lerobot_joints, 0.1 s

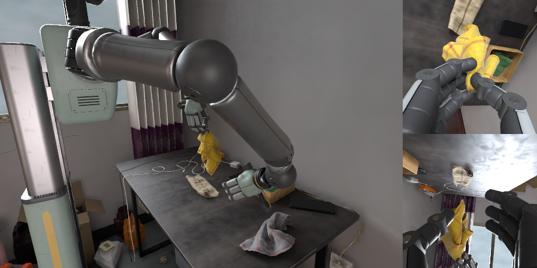R joints 74 67 -116 85 -24 52 -72, 465 -288 892, 0 85 -52, -98 -11 -17, 40, tips 0 -30 145, 23 28 147, 0 28 147, -23 28 146. L joints 114 -1 -108 109 -70 1 39, 460 -60 1053, 28 1 -96, 90 34 27, 0, tips 0 8 145, 23 -1 145, 0 -9 148, -23 2 145. Torso joints 811. Base. Camera 52 -872 1255, 43 87 -23, 89 -45 -4
{"right_j1.pos": 74.2, "right_j2.pos": 67.1, "right_j3.pos": -115.6, "right_j4.pos": 84.9, "right_j5.pos": -23.9, "right_j6.pos": 51.6, "right_j7.pos": -71.6, "right_grip.pos": 32, "right_thumb_x.pos": 0.0, "right_thumb_y.pos": -29.5, "right_thumb_z.pos": 144.7, "right_index_x.pos": 23.0, "right_index_y.pos": 28.2, "right_index_z.pos": 146.6, "right_middle_x.pos": 0.0, "right_middle_y.pos": 28.3, "right_middle_z.pos": 146.6, "right_ring_x.pos": -23.0, "right_ring_y.pos": 28.0, "right_ring_z.pos": 146.3, "left_j1.pos": 114.2, "left_j2.pos": -0.9, "left_j3.pos": -108.4, "left_j4.pos": 109.1, "left_j5.pos": -70.4, "left_j6.pos": 1.4, "left_j7.pos": 38.8, "left_grip.pos": 0, "left_thumb_x.pos": 0.0, "left_thumb_y.pos": 7.7, "left_thumb_z.pos": 145.4, "left_index_x.pos": 23.0, "left_index_y.pos": -0.8, "left_index_z.pos": 144.6, "left_middle_x.pos": 0.0, "left_middle_y.pos": -9.0, "left_middle_z.pos": 148.4, "left_ring_x.pos": -23.0, "left_ring_y.pos": 2.5, "left_ring_z.pos": 144.8, "t1.pos": 811.2, "forward.pos": 0.0, "left.pos": 0.0, "turn_left.pos": 0.0}

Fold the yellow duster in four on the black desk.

{"right_j1.pos": 74.2, "right_j2.pos": 67.1, "right_j3.pos": -115.6, "right_j4.pos": 84.9, "right_j5.pos": -23.9, "right_j6.pos": 51.6, "right_j7.pos": -71.7, "right_grip.pos": 32, "right_thumb_x.pos": 0.0, "right_thumb_y.pos": -30.2, "right_thumb_z.pos": 144.6, "right_index_x.pos": 23.0, "right_index_y.pos": 27.9, "right_index_z.pos": 146.5, "right_middle_x.pos": 0.0, "right_middle_y.pos": 28.9, "right_middle_z.pos": 146.6, "right_ring_x.pos": -23.0, "right_ring_y.pos": 28.4, "right_ring_z.pos": 146.5, "left_j1.pos": 114.2, "left_j2.pos": -0.9, "left_j3.pos": -108.4, "left_j4.pos": 109.0, "left_j5.pos": -70.4, "left_j6.pos": 1.5, "left_j7.pos": 38.9, "left_grip.pos": 0, "left_thumb_x.pos": 0.0, "left_thumb_y.pos": -1.9, "left_thumb_z.pos": 140.9, "left_index_x.pos": 23.0, "left_index_y.pos": -0.4, "left_index_z.pos": 144.4, "left_middle_x.pos": 0.0, "left_middle_y.pos": 1.8, "left_middle_z.pos": 144.1, "left_ring_x.pos": -23.0, "left_ring_y.pos": 3.0, "left_ring_z.pos": 144.5, "t1.pos": 811.2, "forward.pos": 0.2, "left.pos": 0.0, "turn_left.pos": 0.0}
